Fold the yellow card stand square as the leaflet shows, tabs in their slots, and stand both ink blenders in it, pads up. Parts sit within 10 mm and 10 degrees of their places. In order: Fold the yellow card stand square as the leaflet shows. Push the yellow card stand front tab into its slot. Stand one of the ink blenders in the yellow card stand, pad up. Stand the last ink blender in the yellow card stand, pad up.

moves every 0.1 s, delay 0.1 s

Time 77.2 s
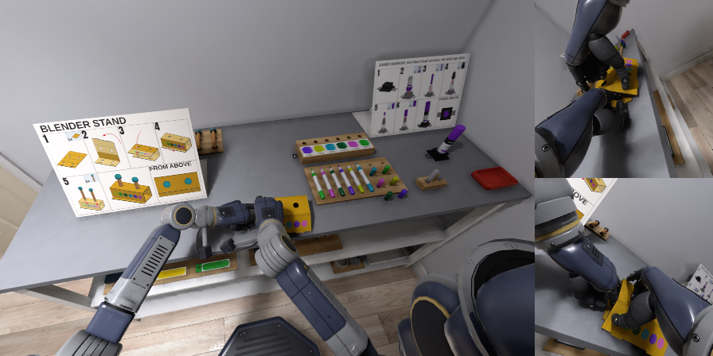C551 R496646334496594533489467594047t513514625i514607623m506544574r490540566l479539560e554629238 L484660333523596513412526461000t527424598i522388622m505460564r487387620l479462554e420624248 E489551

R500500501
R500499501499501500500t502504499
R500499502499501500500t502504500
Rt502504500
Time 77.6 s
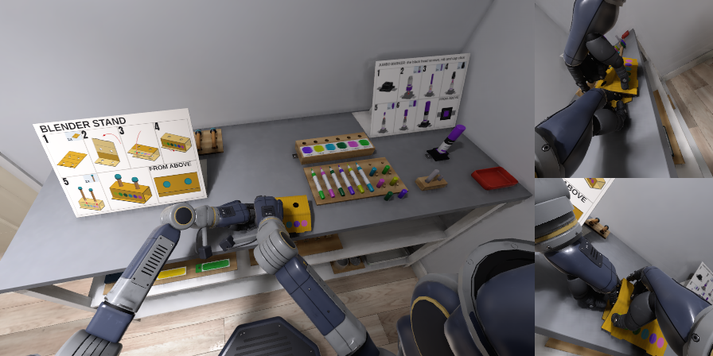C551 R496645335496595530490469595047t514514625i514607623m506544574r490540566l479539560e554629241 L484660333523596513412526461000t527424598i522388622m505460564r487387620l479462554e420624248 E489551

Rt502505500
R501500501500500500500
Rt502506500
Rt502506501
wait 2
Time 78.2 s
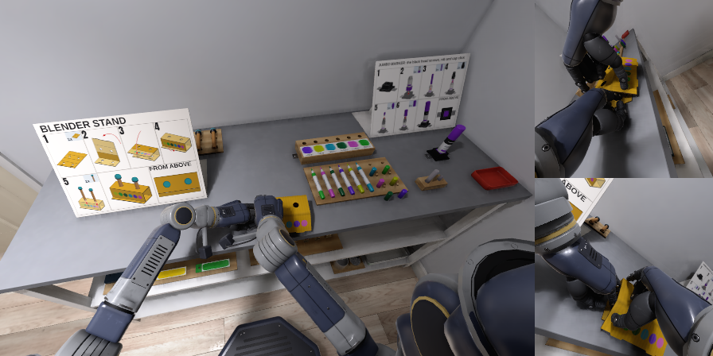C551 R496645335497596529490471595046t515514625i514607623m506544574r490540566l479539560e554630242 L484660333523596513412526461000t527424598i522388622m505460564r487387620l479462554e420624248 E489551

Rt501506500
hold
Rt501506499
hold
Rt501507499
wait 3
Rt503501500
Rt503486501
Rt503485500
Rt501484500
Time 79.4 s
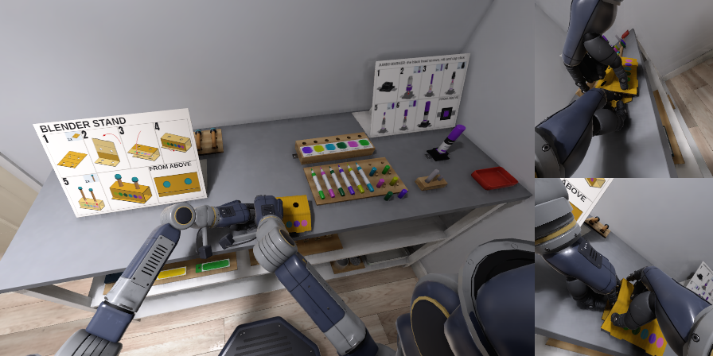C551 R496645335497596529490470595048t515513626i514607623m506544574r490540566l479539560e554630242 L484660333523596513412526461000t527424598i522388622m505460564r487387620l479462554e420624248 E489551

Rt499488498
Rt499496499
Rt500506500
hold
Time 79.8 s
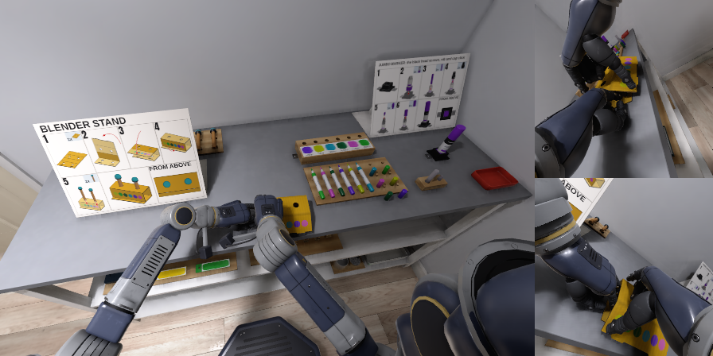C551 R496645335497595530491470595065t516496625i514607623m506544574r490540566l479539560e554630242 L484660333523596513412526461000t527424598i522388622m505460564r487387620l479462554e420624248 E489551

hold
L499509498498501505500
hold
hold
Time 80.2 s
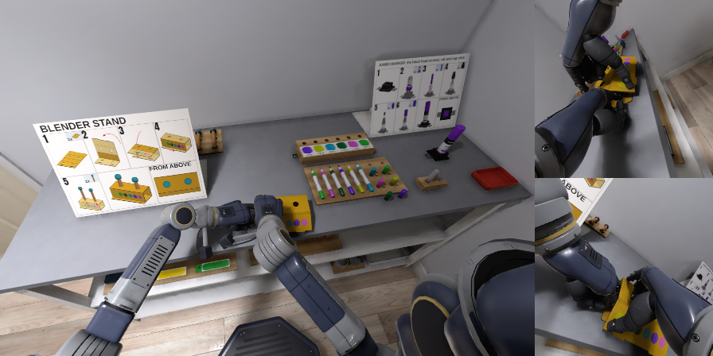C551 R496645335497595530491470595060t516500625i514607623m506544574r490540566l479539560e554630242 L484660333522597513411526461000t527424598i521388622m505460564r487387620l479462554e420624248 E489551

R500500503t499487498i501497501
R500499504t498485497
R500499504t499486496
R500499504t499492497
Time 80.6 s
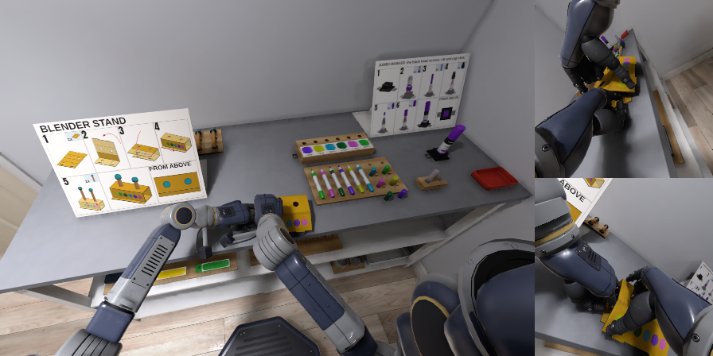C551 R496645336497595530491470595069t515491624i515604624m506544574r490540566l479539560e554630243 L484660333522597513411526462000t527424598i521388622m505460564r487387620l479462554e420624248 E489551

R500500504t499496498
R500500503t500499499 L499509499
R500500503t500502500
R500501502t502505501
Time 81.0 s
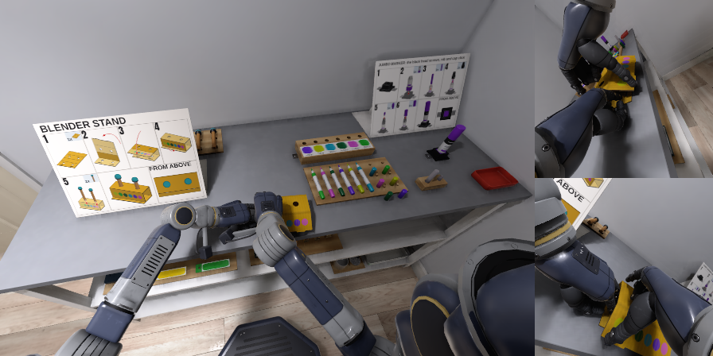C551 R496645338497595530491470595076t515482621i515604624m506544574r490540566l479539560e554630245 L484660333522597513411526462000t527424598i521388622m505460564r487387620l479462554e420624248 E489551

Rt501508503
R501501501t501508503
Rt503509503
R500501501t501510503
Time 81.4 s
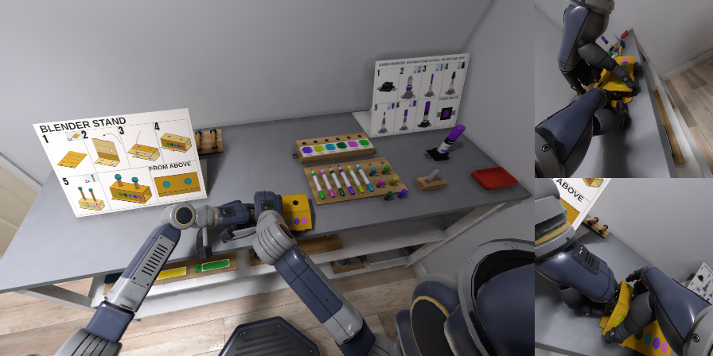C551 R496645338497595529491470595073t515486622i515604624m506544574r490540566l479539560e554630246 L484660333522597513411526462000t527424598i521388622m505460564r487387620l479462554e420624248 E489551

Rt501510502
Rt501508502
Rt501506501
Rt500503500
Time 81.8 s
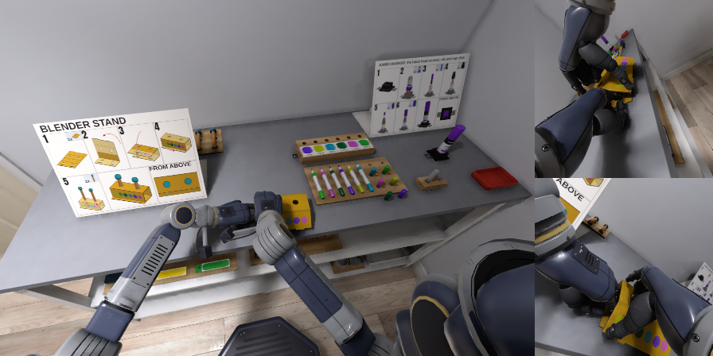C551 R496645338497596529490471595068t516491623i515604624m506544574r490540566l479539560e554630246 L484660333523597513411526461000t527424598i521388622m505460564r487387620l479462554e420624248 E489551

hold
hold
Rt500503501
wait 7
Rt500503500
hold
R501500502
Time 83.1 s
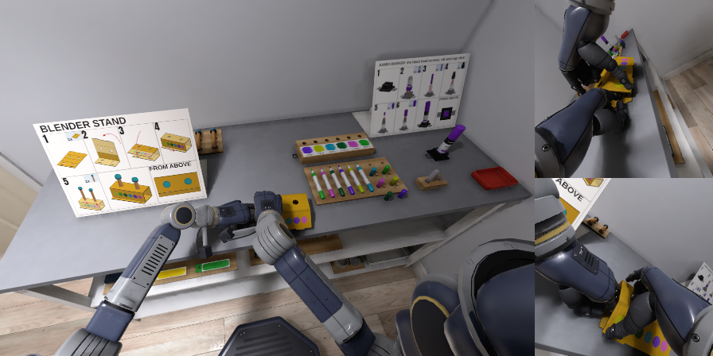C551 R496645338497596529491470595068t515491623i515604624m506544574r490540566l479539560e554630246 L484660333523597513411526462000t527424598i521388622m505460564r487387620l479462554e420624248 E489551

R501500503
R500500505
R500500505
R500500505500500500500
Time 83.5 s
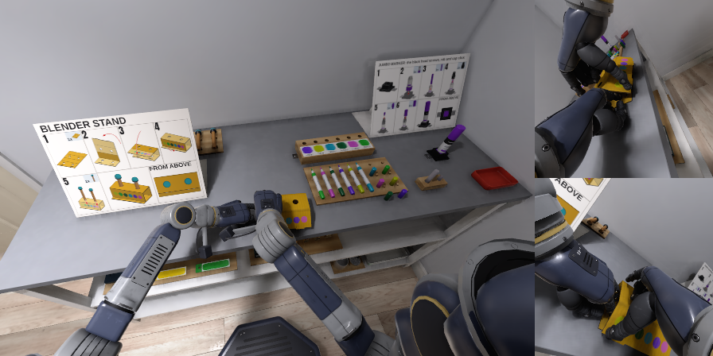C551 R496645339497596529491471595069t515490623i515604624m506544574r490540566l479539560e554630247 L484660333523597513411526461000t527424598i521388622m505460564r487387620l479462554e420624248 E489551

R501501505498500500500
R501502504496500500500
R501502504495500499500
R501503503496500499500
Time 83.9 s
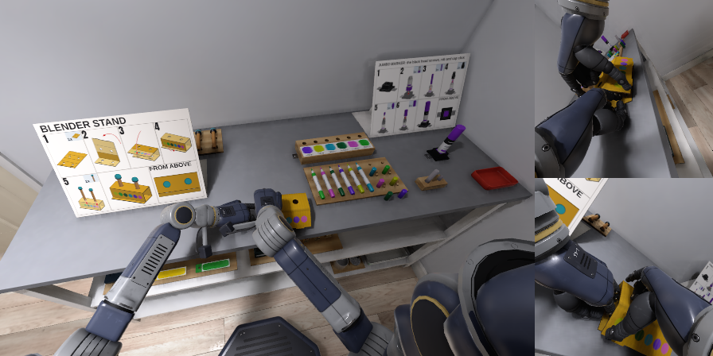C551 R496646340497597524490475596070t516489622i515604624m506544574r490540566l479539560e554630251 L484660333523597513412526461000t527424598i521388622m505460564r487387620l479462554e420624248 E489551

R500503502496500500500
hold
R501501502
R501501502500500500500
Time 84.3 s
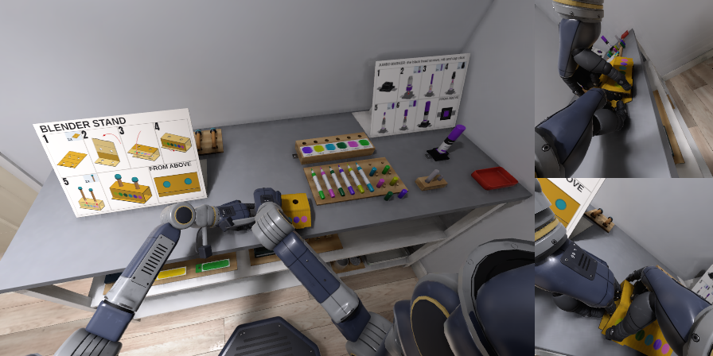C551 R496647340498598519490481598069t515489622i515604624m506544574r490540566l479539560e554631255 L484660333523597513411526461000t527424598i522388622m505460564r487387620l479462554e420624248 E489551

hold
hold
R501500501
Rt499505501
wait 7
R501501500502500500500t498505501 L500509498498501505500
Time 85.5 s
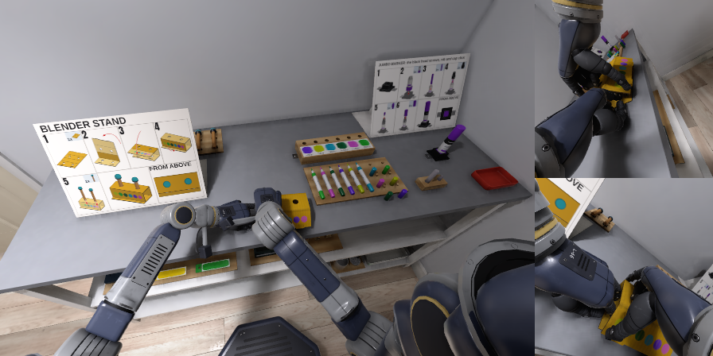C551 R496647340498598519490481598070t515489622i515604624m506544574r490540566l479539560e554631256 L484660333523597513411526461000t527424598i521388622m505460564r487387620l479462554e420624248 E489551

R501502500503500500500 L499508499497502505500
R501502500503500500500 L499508500497503505500
R501502500503500500500 L499508500497503505500
R501502500503500500500 L499508500497503505500
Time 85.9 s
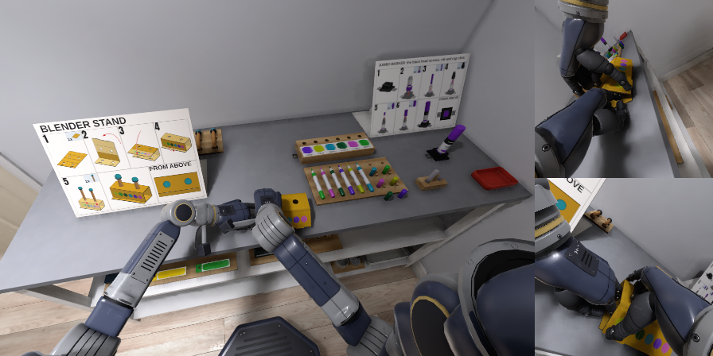C551 R496647340498598522490478597069t515490623i515604624m506544574r490540566l479539560e554631254 L484660333523597511411526463000t527424598i521388622m505460564r487387620l479462554e419623250 E489551

R501502500503500501500
R501502500 L500509499498502505500r501501500
hold
hold
